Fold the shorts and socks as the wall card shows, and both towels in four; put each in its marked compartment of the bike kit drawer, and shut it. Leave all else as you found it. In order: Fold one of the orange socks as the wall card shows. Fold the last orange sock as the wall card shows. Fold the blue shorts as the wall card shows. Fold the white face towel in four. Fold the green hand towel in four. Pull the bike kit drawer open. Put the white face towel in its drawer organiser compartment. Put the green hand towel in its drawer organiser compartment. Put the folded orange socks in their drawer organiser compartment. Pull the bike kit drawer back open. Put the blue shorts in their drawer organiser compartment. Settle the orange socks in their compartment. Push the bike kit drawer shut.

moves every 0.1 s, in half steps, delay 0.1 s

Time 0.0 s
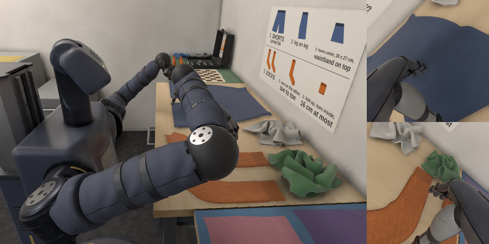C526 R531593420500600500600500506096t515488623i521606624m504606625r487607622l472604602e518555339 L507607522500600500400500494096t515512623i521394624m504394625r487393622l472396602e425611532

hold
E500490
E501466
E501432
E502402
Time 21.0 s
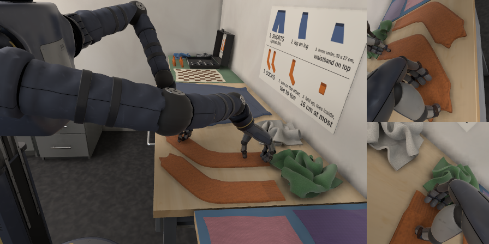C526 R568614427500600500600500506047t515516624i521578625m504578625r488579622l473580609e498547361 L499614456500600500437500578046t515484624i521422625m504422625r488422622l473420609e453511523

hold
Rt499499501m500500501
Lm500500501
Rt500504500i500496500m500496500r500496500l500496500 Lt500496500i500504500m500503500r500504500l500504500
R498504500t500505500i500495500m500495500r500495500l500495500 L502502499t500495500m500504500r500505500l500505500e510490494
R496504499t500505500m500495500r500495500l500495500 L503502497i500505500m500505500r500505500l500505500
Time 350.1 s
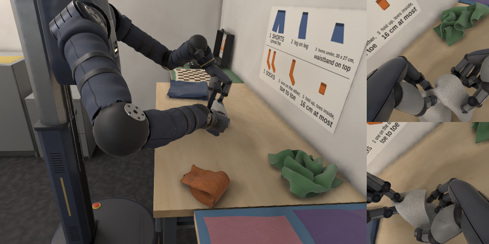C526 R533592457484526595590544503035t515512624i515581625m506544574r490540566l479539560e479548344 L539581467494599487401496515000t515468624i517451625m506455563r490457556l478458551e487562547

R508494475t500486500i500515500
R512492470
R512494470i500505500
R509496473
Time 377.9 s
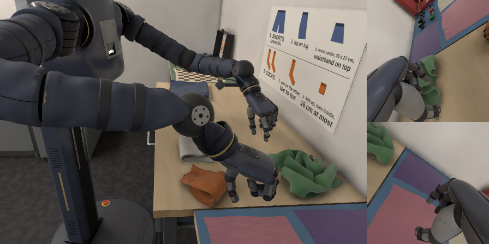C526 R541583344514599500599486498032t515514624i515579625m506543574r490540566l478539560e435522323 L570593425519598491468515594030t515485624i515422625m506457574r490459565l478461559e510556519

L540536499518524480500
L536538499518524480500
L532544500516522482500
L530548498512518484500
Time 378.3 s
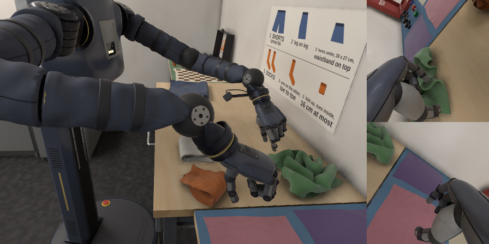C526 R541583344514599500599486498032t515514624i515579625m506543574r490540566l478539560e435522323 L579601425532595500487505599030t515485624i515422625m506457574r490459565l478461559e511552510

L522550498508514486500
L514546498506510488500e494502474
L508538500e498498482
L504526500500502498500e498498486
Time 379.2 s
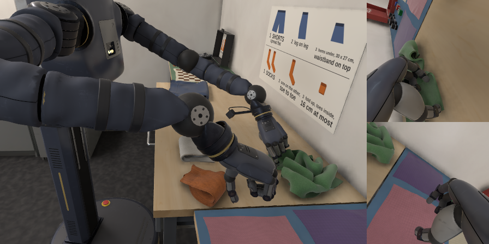C526 R541583344514599500599486498032t515514624i515579625m506543574r490540566l478539560e435522323 L584614425541591501497500600030t515485624i515422625m506457574r490459565l478461559e510552500

L500504504t500495500i500504500
Li500505500e504494504
L500504506t500495500i500506500
L502504506
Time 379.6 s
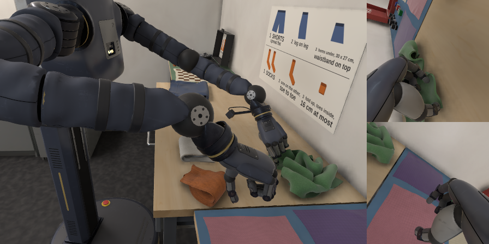C526 R541583344514599500599486498032t515514624i515579625m506543574r490540566l478539560e435522323 L584614425541591501498500600025t515481624i515425625m506457574r490459565l478461559e510552500

Lt500496500i500506500
Lt500496500i500507500
Lt501495500
Lt501495500i501507500
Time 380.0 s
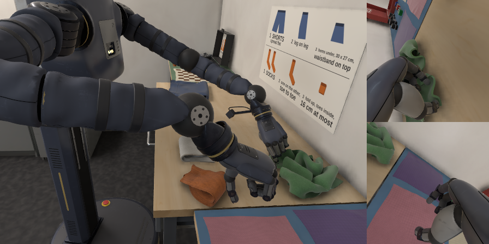C526 R541583344514599500599486498032t515514624i515579625m506543574r490540566l478539560e435522323 L584614425541591501498500600017t514476625i514430626m506457574r490459565l478461559e510551501

Lt501495500i501508500
Lt500495500i501508500
Lt500495500i501509499
Lt500495500i501509499
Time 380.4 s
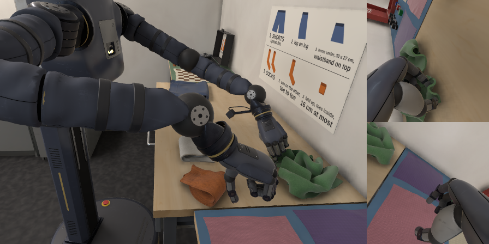C526 R541583344514599500599486498032t515514624i515579625m506543574r490540566l478539560e435522323 L584614425541591501498500600009t515471625i515436626m506457574r490459565l478461559e510551501

Lt500495500i501509499
Lt501495500
Lt501494499i501507499
Lt501494499i501507499
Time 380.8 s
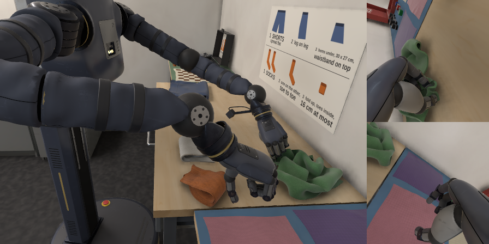C526 R541583344514599500599486498032t515514624i515579625m506543574r490540566l478539560e435522323 L584614425541591501498500600001t514466625i516443626m506457574r490459565l478461559e510551501

Lt500494500i501507499
Li500502499
Lt500493499
Lt502490497i502511497
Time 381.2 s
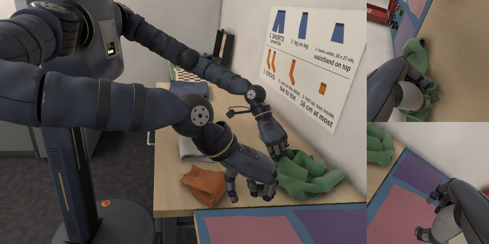C526 R541583344514599500599486498032t515514624i515579625m506543574r490540566l478539560e435522323 L584614425541591501498500600000t514464626i516445626m506457574r490459565l478461559e510551501

Lt503479492i504522491m500500498r500500498l501500498
Lt504469486i506532484m500500497r500500497
Lt505466484i507534482m500500497l501499497
Lm500500497r500500497
Lt504467485m500500497r500500497l501500498
R502500502 L498504504m500500497l500500498
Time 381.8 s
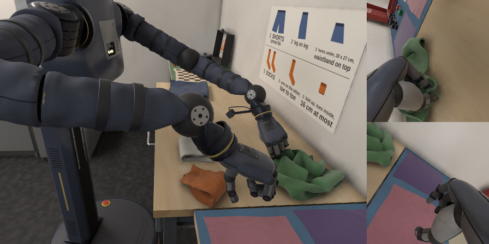C526 R541583344514599500599486498032t515514624i515579625m506543574r490540566l478539560e435522323 L584614425541591501498500600000t514463625i516447626m506457570r490459562l479460556e510551501

R504500512500494500500 L494490512498500502500m500500497r500500497l500500498
R508500524500486500500 L490476522494500506500m500500497l500500498
R513500538500478500500 L489464534488500510500m500500497r500499497l500499498
R515500550500472498500 L485460546486498512500m500500497l500499498
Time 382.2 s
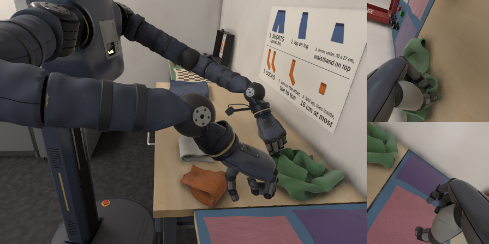C526 R542584347514599501599486505032t515514624i515579625m506543574r490540566l478539560e437523323 L583610428538592498497503600000t514463625i516447626m506457566r490459559l479460554e512552510

R517502552500474498500 L479472556486498512500m500499498l500499498e499504582
R519502552500478500500 L479486560488498510500m500499498r499499499
R521502552500480500500 L479496566488498510500m500499499l500499499
R523502550500480500500 L477498570488498512500m500499499r499499499
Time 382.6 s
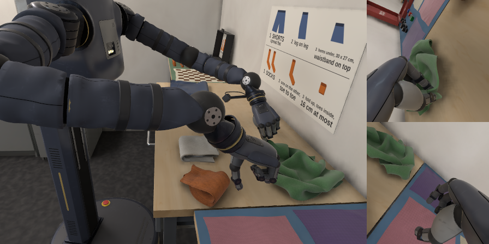C526 R546584357514599503597486521032t515514624i515579625m506543574r490540566l478539560e442524324 L579605438532594491495512599000t514462625i516446626m506456563r490458557l478459552e511553523

R523502550500480500500 L477498574490498512500r500499499
R521500550500482500500 L477498576490498512500
R521502550500482500500 L479498578490498512500
R521502548500480500500 L483498576488498510500
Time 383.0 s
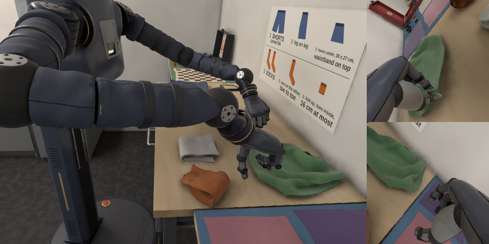C526 R551584368513599505592486535032t515514624i515579625m506543574r490540566l478539560e450526327 L574605454524596483492519598000t514462625i516446626m506455563r490457556l478458551e506556540

R519502546500480500500 L485500576490498510500e471502558
R519502546500480500500e536502515 L485502576492498510500e473498554
R519504546500480500500 L485500574492496508500
R517504546500480500500 L485500572494496506500
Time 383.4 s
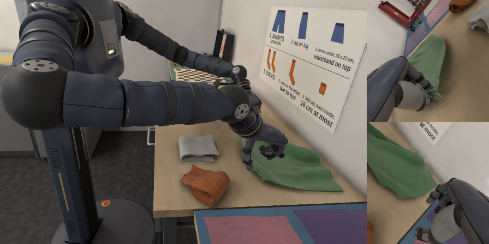C526 R555585379512599507586486549032t515514624i515579625m506543574r490540566l478539560e458528330 L570605471518596477489525596000t514462625i516446626m506455563r490457556l478458551e499557553

R517504544500480502500 L487500572494496506500
R517504542498480502500 L489500572494496506500
R517506542498480502500 L489502574496496506500
R515506542500480500500 L489500574496498506500
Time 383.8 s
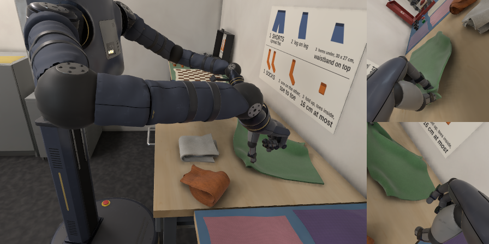C526 R559586388510599508578488562032t515514624i515579625m506543574r490540566l478539560e466530334 L567605487514595473485530594000t514462625i516446626m506455563r490457556l478458551e492557562

R515506542500480500500 L489500574494498506500e476490532
R515508540498480500500 L491500574494496506500
R513508538498482502500 L493502568496496506500
R511506534500484502500 L493500560496498506500
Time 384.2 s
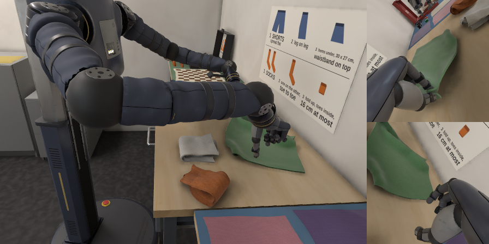C526 R563588399508599508566489574032t515514624i515579625m506543574r490540566l478539560e475533341 L565605505510594469480533593000t514462625i516446626m506455563r490457556l478458551e485555571

R508504524500486500500 L495500548496498504500
R506502516500490500500 L498500532498498502500
L498500516
R500500502 L498500504500500502500
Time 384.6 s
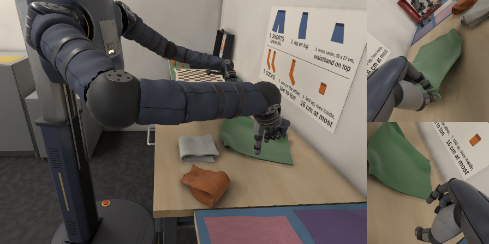C526 R564589403506599509559489580032t515514624i515579625m506543574r490540566l478539560e478535344 L564605513509594467478534592000t514462625i516446626m506455563r490457556l478458551e483555573

R500500500 L500500500
hold
hold
hold
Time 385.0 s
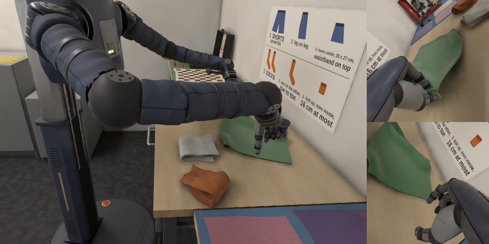C526 R564589404506599509559489580032t515514624i515579625m506543574r490540566l478539560e479535344 L564605514508594467478534592000t514462625i516446626m506455563r490457556l478458551e484555573

R500500498
L500500498
hold
hold
hold
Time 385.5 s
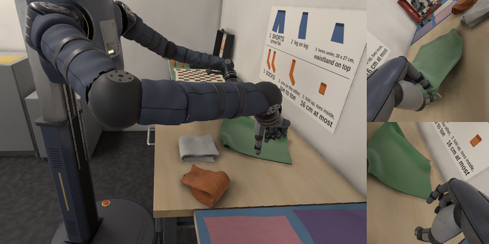C526 R564589403506599509559489580032t515514624i515579625m506543574r490540566l478539560e478535344 L564605514508594467478534592000t514462625i516446626m506455563r490457556l478458551e484555573

R492500514500498500500 L496482504
R484500532500496498500 L494462506
R475498552502494498500e504496502 L492440510
R469498564504492498500e506496504 L490426510
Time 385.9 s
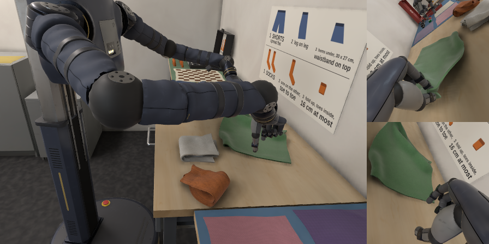C526 R562589408507599509557489581032t515514624i515579625m506543574r490540566l478539560e479535344 L563600515508594467478534592000t514462625i516446626m506455563r490457556l478458551e483553574

R469498568504490498500 L490420508
R469502568504492498500 L490420504e494460524
R469502566506494500500 L490418498502500500500
R469502564508498500500 L490420494
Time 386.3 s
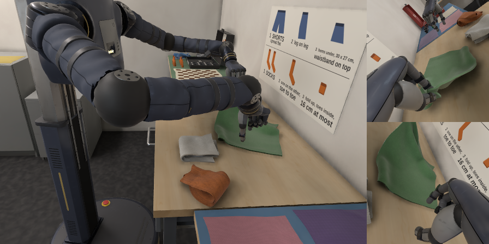C526 R556589423507599512552486584032t515514624i515579625m506543574r490540566l478539560e480535346 L561582516508594468478533592000t514462625i516446626m506455563r490457556l478458551e481546580

R469504562508500500500 L490420490504500502500
R469506562510500500500 L490420488506500502500
R471508562510500502500 L490420484506500502500
R471510560510500502500e512512518 L492420480504500502500
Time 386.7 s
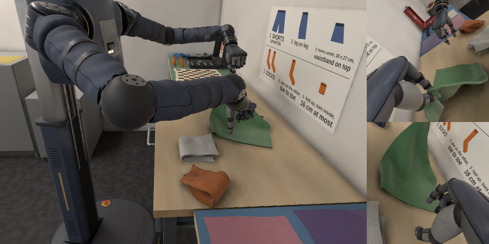C526 R549590437507598519552480583032t515514624i515579625m506543574r490540566l478539560e482537348 L559565514508595471478530593000t514462625i516446626m506455563r490457556l478458551e482539582

R475510556510500500500e512506516 L492426478504500502500
R477508550508500500500e510510516 L492436478504500502500
R483508536506500500500 L494450482
R486506526 L496464486
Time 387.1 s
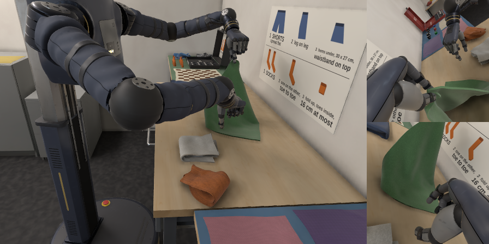C526 R544592449506597525552475582032t515514624i515579625m506543574r490540566l478539560e484540352 L557549510506596474477527594000t514462625i516446626m506455563r490457556l478458551e485533582

R492502514502500500500 L498482490502500500500
L498494496
hold
hold
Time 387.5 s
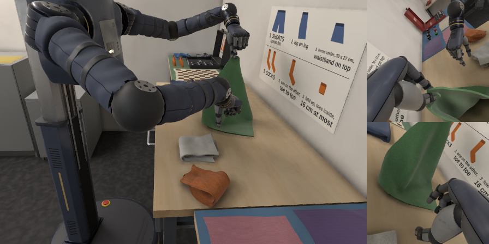C526 R543592452506596526552474582032t515514624i515579625m506543574r490540566l478539560e485541353 L557546508506597475477525594000t514462625i516446626m506455563r490457556l478458551e487532581

hold
hold
hold
hold
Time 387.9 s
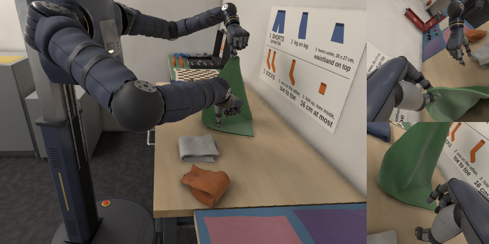C526 R543592452506596526552474582032t515514624i515579625m506543574r490540566l478539560e485541353 L557546508506597475477526594000t514462625i516446626m506455563r490457556l478458551e487532581

L500500500
hold
hold
hold
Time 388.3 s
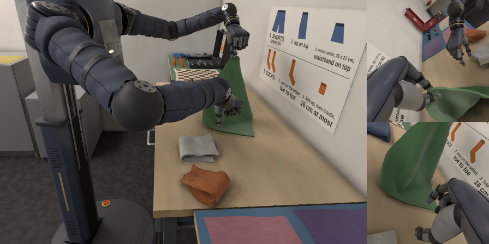C526 R543592452506596526552474582032t515514624i515579625m506543574r490540566l478539560e485541353 L557546508506597475477526594000t514462625i516446626m506455563r490457556l478458551e487532581

hold
hold
hold
hold
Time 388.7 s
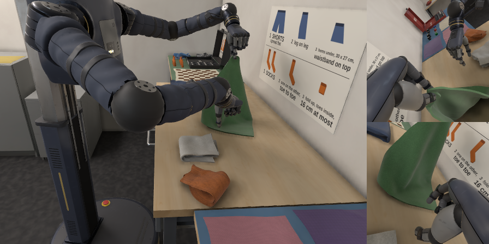C526 R543592452506596526552474582032t515514624i515579625m506543574r490540566l478539560e485541353 L557546508506597475477526594000t514462625i516446626m506455563r490457556l478458551e487532581

hold
hold
hold
hold
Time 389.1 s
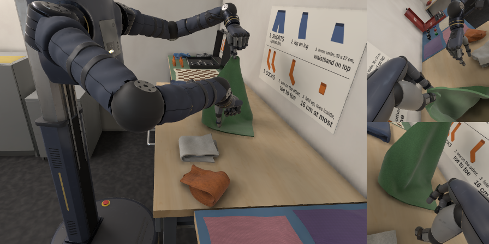C526 R543592452506596526552474582032t515514624i515579625m506543574r490540566l478539560e485541353 L557546508506597475477526594000t514462625i516446626m506455563r490457556l478458551e487532581

hold
hold
hold
hold
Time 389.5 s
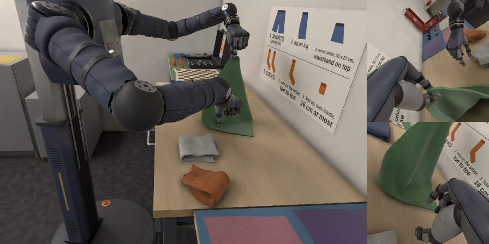C526 R543592452506596526552474582032t515514624i515579625m506543574r490540566l478539560e485541353 L557546508506597475477526594000t514462625i516446626m506455563r490457556l478458551e487532581

hold
hold
hold
hold
